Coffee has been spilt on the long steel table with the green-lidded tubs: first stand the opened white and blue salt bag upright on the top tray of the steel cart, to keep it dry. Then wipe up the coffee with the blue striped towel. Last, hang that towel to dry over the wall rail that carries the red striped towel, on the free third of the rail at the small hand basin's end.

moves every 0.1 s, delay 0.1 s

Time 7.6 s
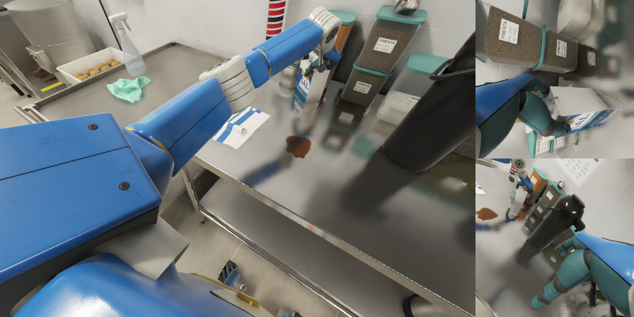C552 R608543273500600500543499590096t515488623i521606624m504606625e619519174 L573589424482587547406499465063t516488625i521408628m504412625e496555342 E535551

R497497498500500500500 L463471487
L450477486501499499500e443509516
L446483491501497500500e445505511
L446488500501495500500t499466492i500510501m499508499
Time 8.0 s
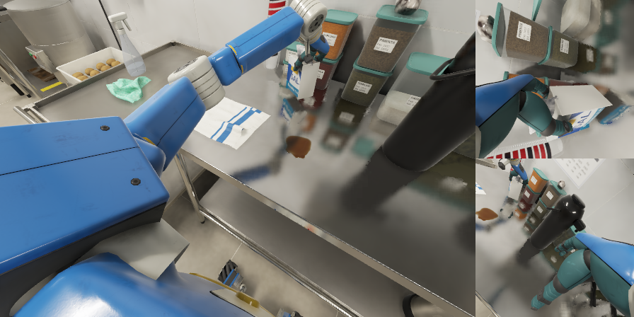C552 R608542273500600500543500590096t515488623i521606624m504606625e619519173 L559581421482587546407500464063t518488625i520409628m505413625e479558348 E535551

L447492509500494500500
L449492513500493500500
L449493514500492500500
L449493514501492500500
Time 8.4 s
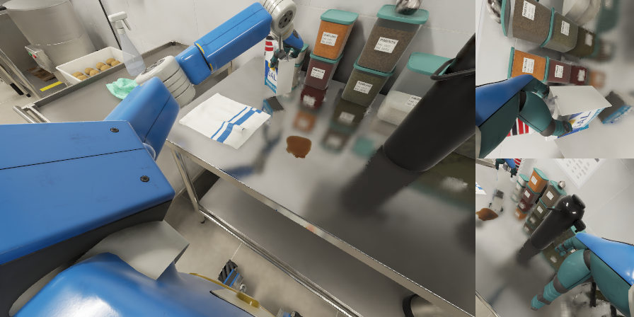C552 R608542273500600500543500590096t515488623i521606624m504606625e619519173 L538580424478587544410500456063t518488625i521409628m504412625e462559349 E535551

L449493515501492500500
L450493514501492500500
L450494514501492500500t498466492i500509501
L450494514501492500500
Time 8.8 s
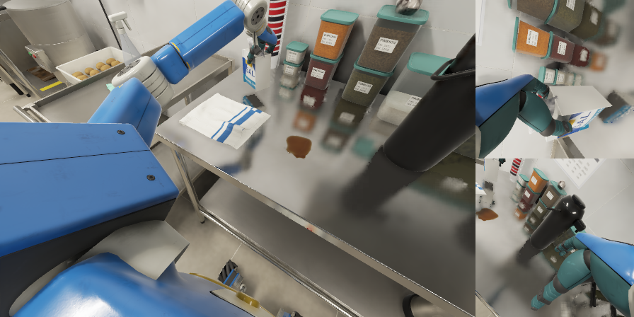C552 R608542273500600500543500590096t515488623i521606624m504606625e619519173 L518580431473587542416500446063t517488625i521409628m504412625e450559348 E535551

L450494513500492500500
L450494513500492500500
L450494513501492501500e480493495
L450494512501492501500e481492495
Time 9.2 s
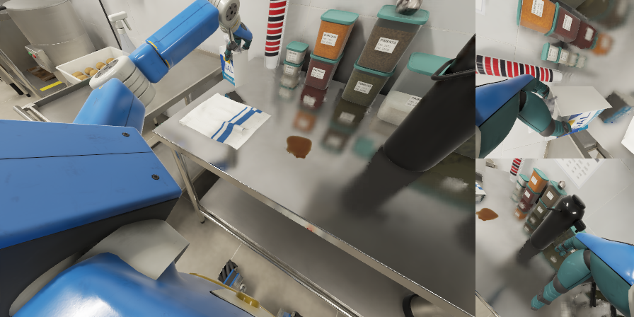C552 R608542273500600500543500590096t515488623i521606624m504606625e620519173 L498579438470587538422500437063t516488625i521409628m504412625e440558347 E535551

L449494511501492501500e482495494
L449494510501492500500e484496495
L449495510501492500500e485495495
L450495509501492500500e486494495
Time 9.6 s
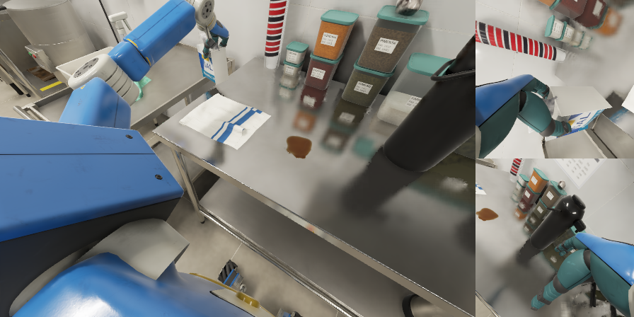C552 R608542273500600500543500590096t515488623i521606624m504606625e620519173 L477580443465587535429500429063t516488625i521409628m504412625e433556344 E535551

L450495509501491500500e489495496
L450495508500491501500e491495495
L449494509501492501500
L449494509501492501500
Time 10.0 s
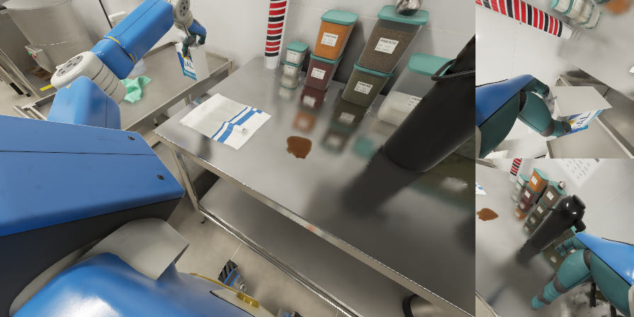C552 R608542273500600500543500590096t515488623i521606624m504606625e620519173 L457580448461587530438500421063t516488625i521409628m504412625e427554342 E535551

L450494509501492500500i500508501m500508500
L450495508501492500500
L451496508501492501500t500465492
L454504508500492501500
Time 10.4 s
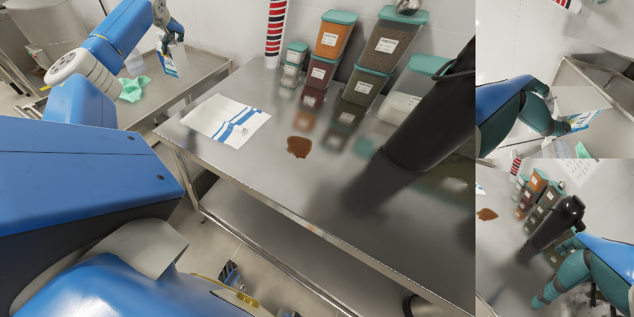C552 R608542273500600500543500590096t515488623i521606624m504606625e620519173 L436580453458587526447500415063t516488625i521408628m505412626e426552341 E535551

L461516506500493501500
L474529503
L487536500501498501500
L498533498
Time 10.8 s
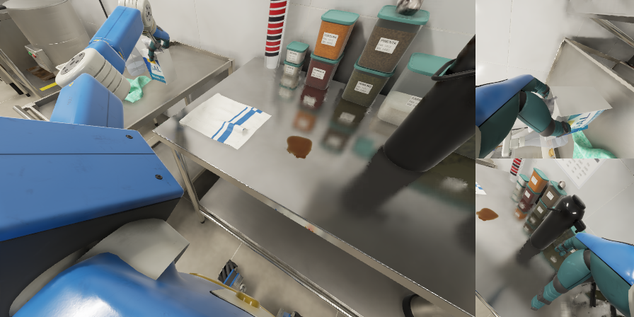C552 R608542273500600500543500590096t515488623i521606624m504606625e620519173 L422590456456587522454499411063t515488625i521408628m505411626e429553343 E535551

L501522497
L502510496
hold
hold
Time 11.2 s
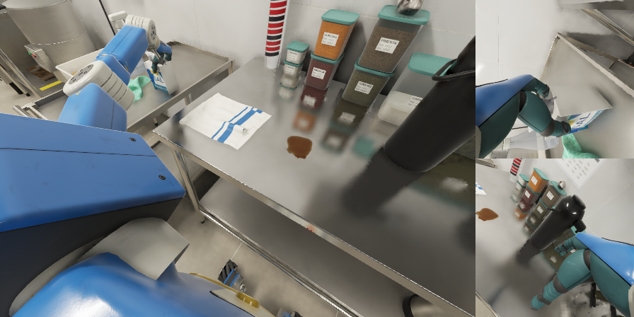C552 R609542273500600500543500590096t515488623i521606624m504606625e620519173 L421600456456587522454500411063t515488625i521408628m505411626e430558342 E535551

hold
hold
Lt502466492i499507501m499510499
hold
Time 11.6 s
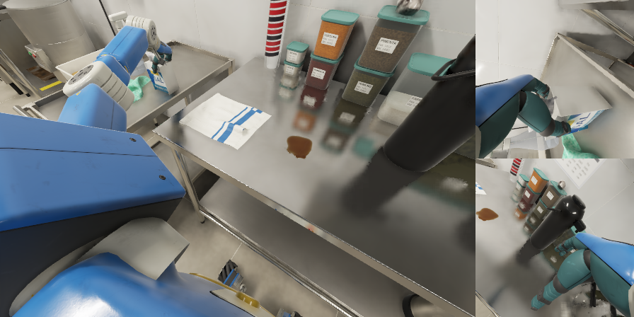C552 R608542273500600500543500590096t515488623i521606624m504606625e620519173 L421600456456587522454500411063t515488625i521408628m505411626e429559342 E535551

L502493496
L503492495
L503492495
hold
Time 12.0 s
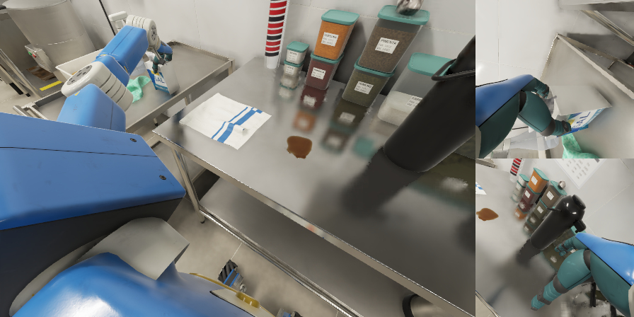C552 R608542273500600500543500590096t515488623i521606624m504606625e620519173 L422600456456587522454499411063t516487625i521407628m505411626e429559342 E535551

hold
hold
L501495497
L501497497
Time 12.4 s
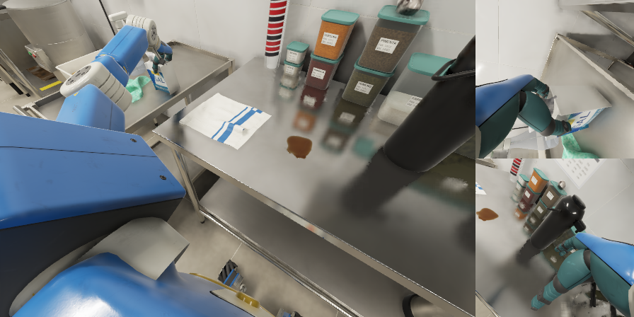C552 R608542273500600500543500590096t515488623i521606624m504606625e620519173 L422600456456587522454499411063t516487625i521407628m505411626e428559342 E535551

L501499497
L501500497
L501502497
L501503497
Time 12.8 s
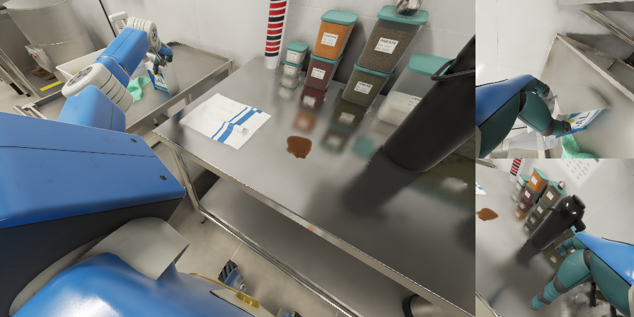C552 R608542273500600500543500590096t515488623i521606624m504606625e620519173 L422601456455587522454500411063t516487625i521407628m504411626e429559342 E535551

L501503497
L500494498
hold
hold
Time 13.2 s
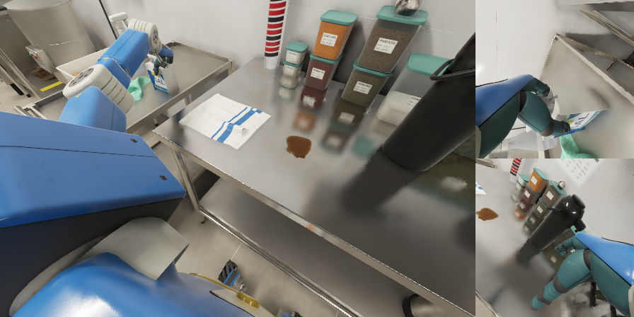C552 R608542273500600500543500590096t515488623i521606624m504606625e620519174 L422602456455586522454499411063t515486625i521407628m504410626e428560342 E535551

hold
hold
L501495497
L500497497t501480497i500505501m500507500
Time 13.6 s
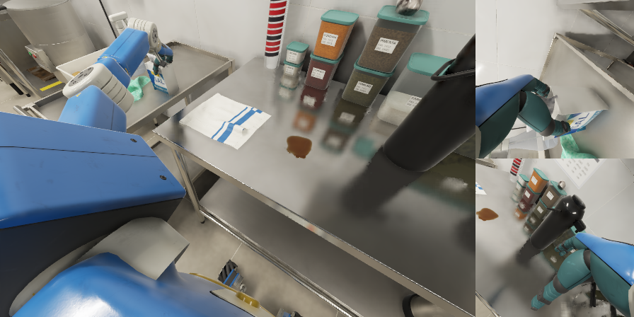C552 R608542273500600500543500590096t515488623i521606624m504606625e620519174 L422602456455587522454499411063t515486625i521406628m504410626e429560342 E535551

Lt500497500i500501500m500501500
Lt500502500i500498500m500498500
Lt500503500m500496500
L500497498t500508499i500497499m500492500
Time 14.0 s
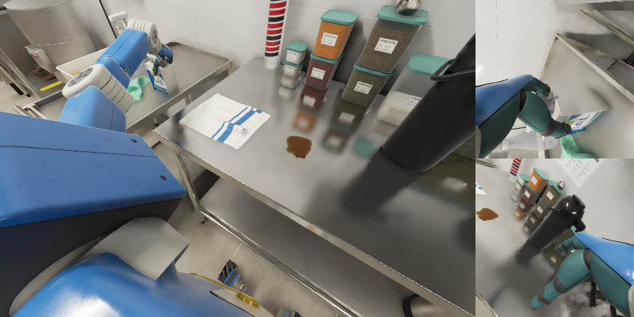C552 R608542273500600500543500590096t515488623i521606624m504606625e620519174 L422602456455587523454500411068t515490625i522405627m504408626e428560342 E535551

Lt500524497i499494498m500484499
Lt500519499i499491498m500489500
Lt500510500i500493498m500498500
hold
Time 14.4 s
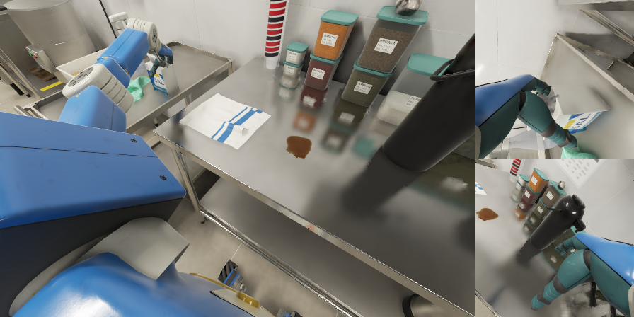C552 R608542274500600500543500590096t515488623i521606624m504606625e620520174 L422601456455587523454500411096t515511623i521396625m504394626e429560343 E535551

hold
Lt500499500i500498499
Li500497499
Li500497499
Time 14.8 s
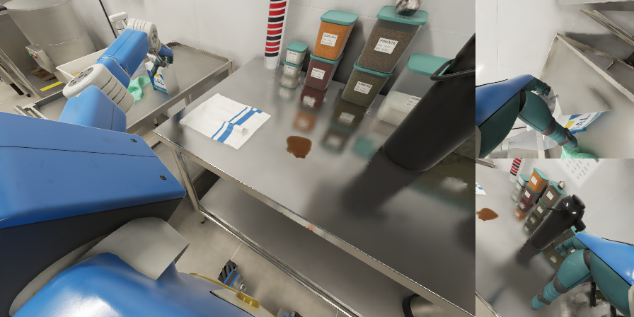C552 R608542274500600500543500590096t515488623i521606624m504606625e620520174 L422602456456587523454500411096t515509624i521398625m504398626e429560343 E535551

hold
Li500502501
hold
hold
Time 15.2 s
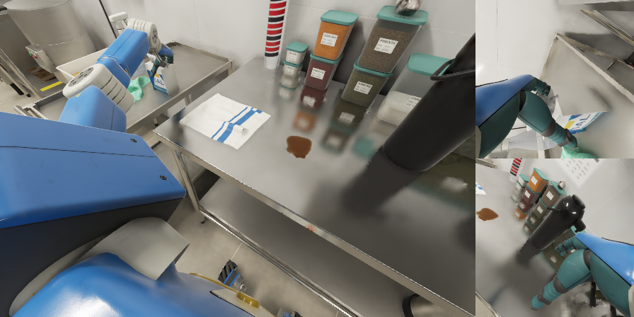C552 R608542274500600500543500590096t515488623i521606624m504606625e620520174 L422602456456587523454500411096t515509624i521396625m504398626e429560343 E535551

hold
L500499499
hold
hold
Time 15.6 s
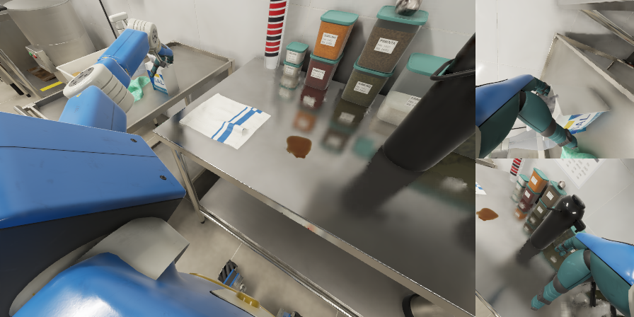C552 R608542274500600500543500590096t515488623i521606624m504606625e620520174 L422602456456587523454500411096t515509624i521397625m504398626e429560343 E535551

hold
L506484496
L512469493
L517456489
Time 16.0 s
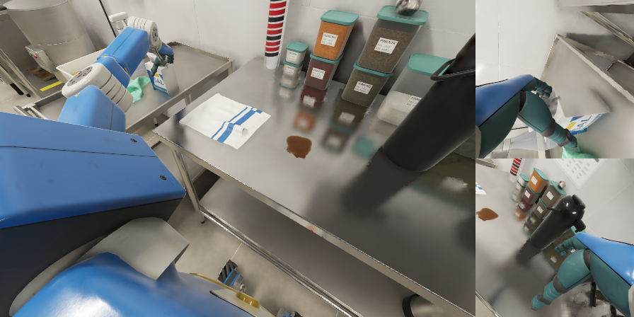C552 R608542274500600500543500590096t515488623i521606624m504606625e620520174 L423599456456587523454500411096t515509624i521397625m504398626e428559342 E535551

L522452485500500499500
L528455477499501498500
L532465470497502496500
L535478463496503494500
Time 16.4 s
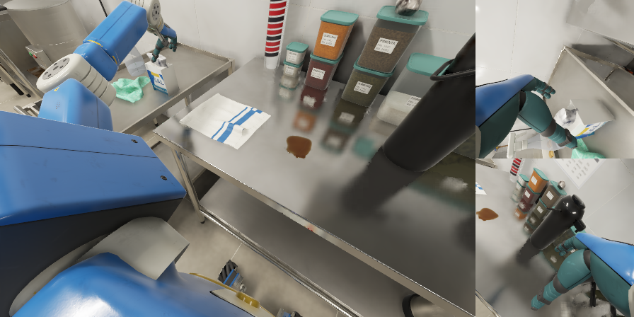C552 R608542274500600500543500590096t515488623i521606624m504606625e620520174 L433582449457587522454500411096t515509624i521397625m504398626e422554340 E535551

L537489459495503492500
L537496457495503492500e478492485
L538498456494503491500
L538498456494504491500
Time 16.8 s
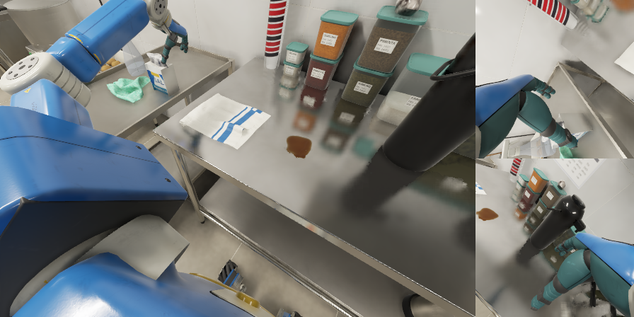C552 R608542274500600500543500590096t515488623i521606624m504606625e620520174 L448578433467592519450499413096t515509624i521397625m504398626e413551334 E535551

L538498457494504491500
L538498457495504492500
L538498456495503491500
L538499456494503491500
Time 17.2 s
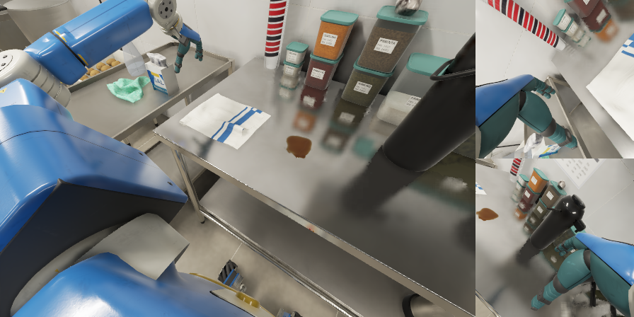C552 R608542274500600500543500590096t515488623i521606624m504606625e620520174 L463578416478597514445499416096t515509624i521397625m504398626e407548329 E535551

L538498457494504491500
L537498457494504492500
L537499457495504492500
L538501457495503492500
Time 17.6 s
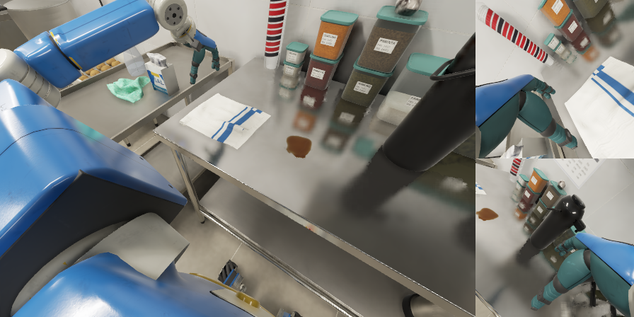C552 R608542274500600500543500590096t515488623i521606624m504606625e620520174 L478578399489599507441499419096t515509624i521397625m504398626e404546327 E535551

L538505459495503492500
L537514462495503493500
L535524466
L532533473499501498500
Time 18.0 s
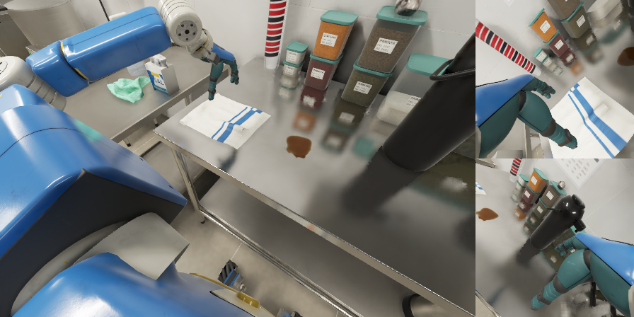C552 R608542274500600500543500590096t515488623i521606624m504606625e620520175 L494582383499600501438500421096t515509624i521397625m504398626e405550328 E535551

L528536478
L521531484
L515523488
L508512493
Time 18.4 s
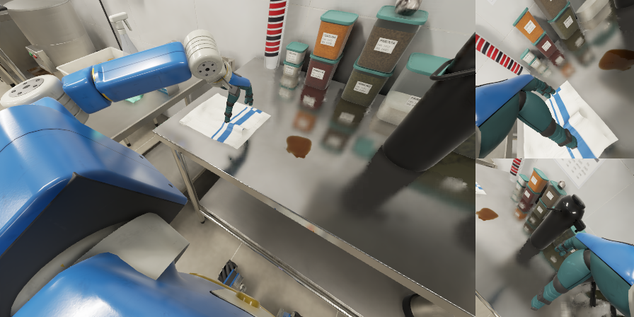C552 R608542274500600500543500590096t515488623i521606624m504606625e620520174 L504596375500600501438500422096t515509624i521397625m504398626e409559331 E535551

hold
hold
hold
hold
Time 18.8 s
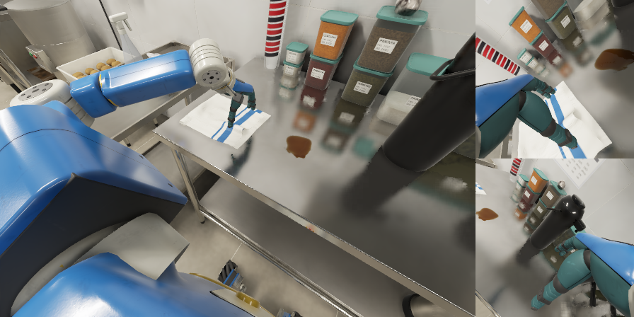C552 R608542274500600500543500590096t515488623i521606624m504606625e620520174 L505598374500600501438501422096t515509624i521397625m504398626e410562331 E535551

L499499500
L498500500
hold
hold
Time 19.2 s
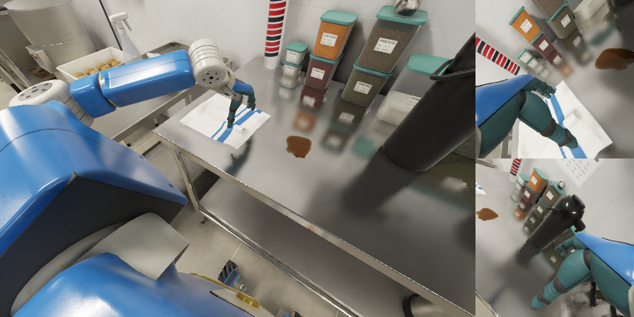C552 R608542274500600500543500590096t515488623i521606624m504606625e620520174 L505598374500600501438500422096t515509624i521397625m504398626e410561331 E535551

hold
L499502499t500486501i500512500m500511500
L499505499
L499508499t500488500i500510499m500511499
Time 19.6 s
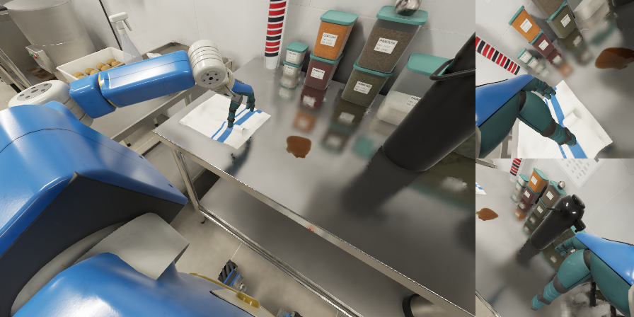C552 R608542274500600500543500590096t515488623i521606624m504606625e620520174 L505599374500600501438501422081t515501625i521406626m504404626e410562331 E535551

L499509499499500500500t500491500i500510500m500512500
L499509499t500499500i500501500m500503500
L499509498t501491500i500506500m500503500
L499509498t500497500m500505500
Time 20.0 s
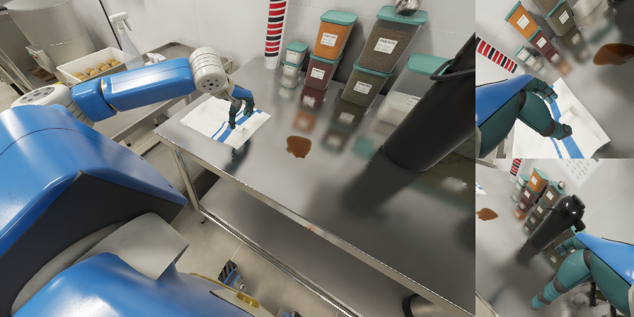C552 R608542274500600500543500590096t515488623i521606624m504606625e620520174 L505603374500600500438500422063t515492625i521414626m504414626e410563331 E535551

L499509498m500505500
L499507499t500497500i500503500m500502500
L499506499t501483498i500511499m500505499
Lt500496500i500504500m500503500
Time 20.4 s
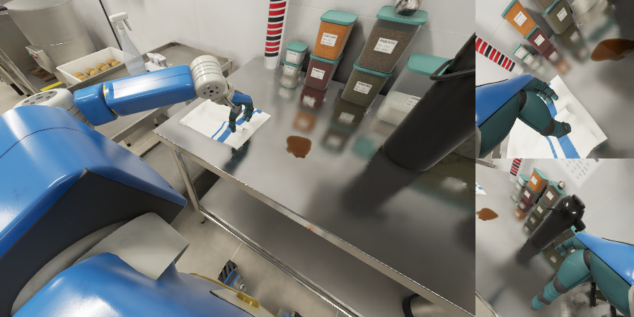C552 R608542274500600500543500590096t515488623i521606624m504606625e620520174 L504607374500600500438500422052t515486625i521420625m504418625e409565330 E535551

Lt500504500i500498500m500501500
Lm500498500
hold
hold
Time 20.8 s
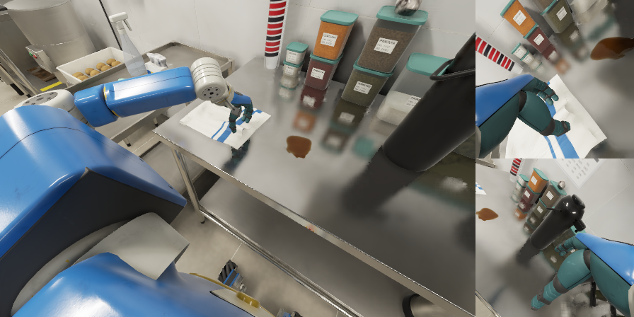C552 R608542274500600500543500590096t515488623i521606624m504606625e620520174 L504608374500600500438500422050t515486625i521421625m504420625e409565330 E535551

L500500499i500499500
L500502499
L500504499
L500505499
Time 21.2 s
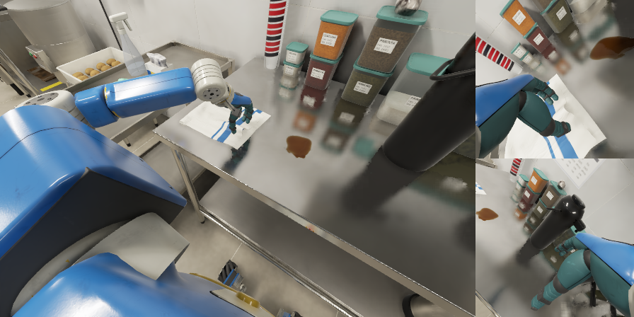C552 R608542274500600500543500590096t515488623i521606624m504606625e620520174 L504609374500600500438500422052t515487625i521420625m504419625e409566330 E535551

L500505499
L500504499
L499504499
L499504499
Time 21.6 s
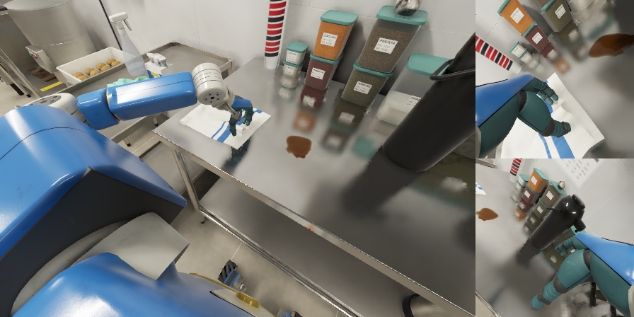C552 R608542274500600500543500590096t515488623i521606624m504606625e620520174 L505611374500600500438500422052t515487625i521420625m504419625e409567329 E535551

L500504499
L500504500
L500503500
hold
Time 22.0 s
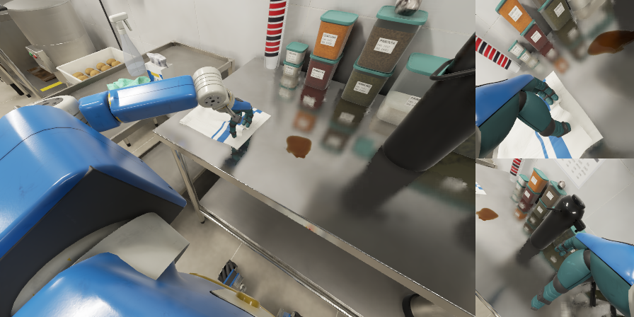C552 R608542274500600500543500590096t515488623i521606624m504606625e620520174 L505613374500600500438500422052t515487625i521420625m504420625e409568329 E535551

L499498499
hold
hold
L500499499
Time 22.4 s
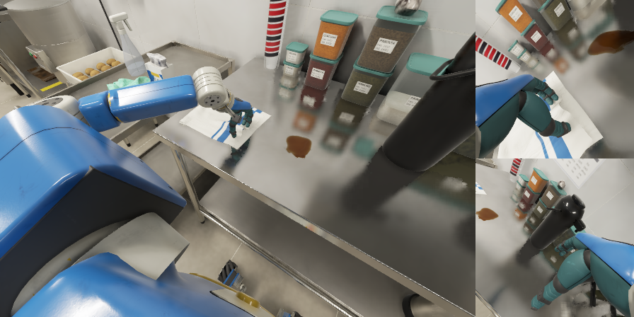C552 R608542274500600500543500590096t515488623i521606624m504606625e620520174 L505613374500600500438500422052t515487625i521420625m504420625e409568329 E535551

hold
hold
Lt500495500i500505500m500505500
hold
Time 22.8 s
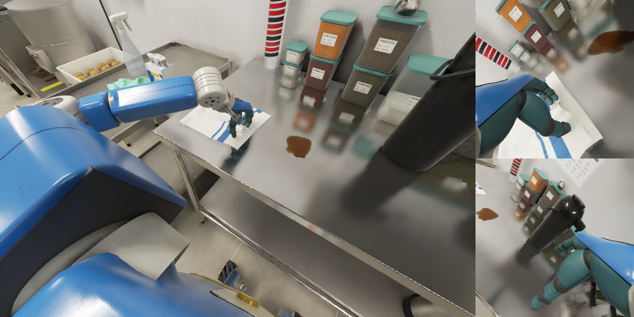C552 R608542274500600500543500590096t515488623i521606624m504606625e620520175 L505613374500600500438500422052t515487625i521420625m504420625e409568329 E535551

Lt500495500i500505500
Lt500495500i500505500m500504500
Li500505500m500504500
Lt500496500i500505500m500504500
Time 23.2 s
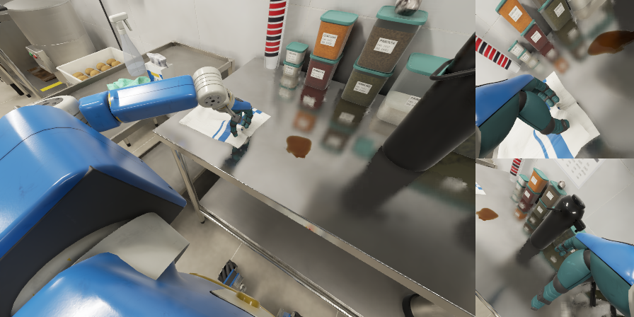C552 R608542274500600500543500590096t515488623i521606624m504606625e620520174 L505613374500600500438500422039t515481625i521427625m504426625e409568329 E535551

Lt500495500i500505500m500504500
Lt500495500i500505500m500504500
Lt500495500i500505500m500504500
Lt500495500i500505500m500504500
